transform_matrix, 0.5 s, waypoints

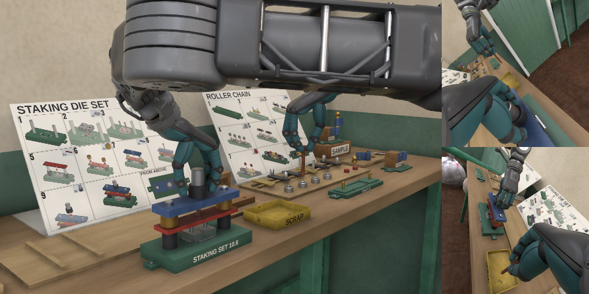R 497 25 176, 0 -1 -100, 56 83 -1, 6, tips 15 36 124, 21 56 125, 3 58 125, -12 52 122. L 514 298 124, 0 1 -100, 4 100 1, 45, tips 15 -17 124, 21 -77 125, 4 -77 125, -13 -77 122. Base. Camera -165 759 354, 78 -60 -18, -61 -80 0
right matrix: -0.830 0.558 -0.003 0.497 0.558 0.830 -0.005 0.025 0.000 -0.006 -1.000 0.176; gripper: 0.006; thumb: 0.015 0.036 0.124; index: 0.021 0.056 0.125; middle: 0.003 0.058 0.125; ring: -0.012 0.052 0.122
left matrix: -0.999 0.036 -0.001 0.514 0.036 0.999 0.008 0.298 0.001 0.008 -1.000 0.124; gripper: 0.045; thumb: 0.015 -0.017 0.124; index: 0.021 -0.077 0.125; middle: 0.004 -0.077 0.125; ring: -0.013 -0.077 0.122
base: 0.000 0.000 0.000

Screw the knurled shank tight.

right matrix: -0.830 0.558 -0.003 0.497 0.558 0.830 -0.006 0.025 -0.001 -0.007 -1.000 0.176; gripper: 0.000; thumb: 0.015 0.049 0.119; index: 0.020 0.050 0.123; middle: 0.004 0.050 0.121; ring: -0.012 0.053 0.122
left matrix: -0.672 -0.740 0.005 0.513 -0.740 0.672 0.004 0.297 -0.006 -0.001 -1.000 0.123
